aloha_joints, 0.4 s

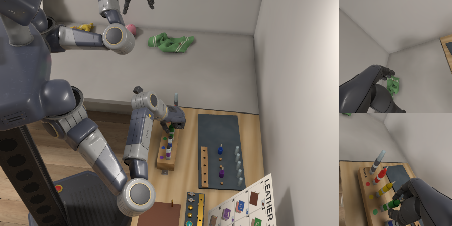R joints 61 64 -90 123 40 -80 50, 437 -163 111, 0 0 -100, 99 16 0, 11, tips 14 30 124, 16 66 125, 7 45 70, -10 41 62, -22 41 56. L joints -32 100 49 98 -70 -112 -56, 478 263 381, 0 0 -100, -100 0 0, 96, tips 15 12 123, 21 -106 124, 4 -106 125, -13 -107 122, -28 -104 102. Torso joints 510. Base. Camera 97 -908 1041, 28 63 -72, 91 -40 0
[-0.558, 1.749, 0.854, 1.713, -1.227, -1.963, -0.981, 1.00, 0.015, 0.012, 0.123, 0.021, -0.106, 0.124, 0.004, -0.106, 0.125, -0.013, -0.107, 0.122, -0.028, -0.104, 0.102, 1.059, 1.123, -1.567, 2.151, 0.698, -1.389, 0.872, 0.11, 0.014, 0.030, 0.124, 0.016, 0.066, 0.125, 0.007, 0.045, 0.070, -0.010, 0.041, 0.062, -0.022, 0.041, 0.056, 0.510, 0.000, 0.000, 0.000]

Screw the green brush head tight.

[-0.558, 1.749, 0.854, 1.713, -1.227, -1.963, -0.981, 1.00, 0.015, 0.012, 0.123, 0.021, -0.106, 0.124, 0.004, -0.106, 0.125, -0.013, -0.107, 0.122, -0.028, -0.104, 0.102, 1.060, 1.123, -1.567, 2.150, 0.698, -1.390, 0.872, 0.00, 0.005, 0.041, 0.124, 0.026, 0.055, 0.124, 0.007, 0.045, 0.069, -0.010, 0.041, 0.062, -0.021, 0.041, 0.056, 0.510, 0.000, 0.000, 0.000]
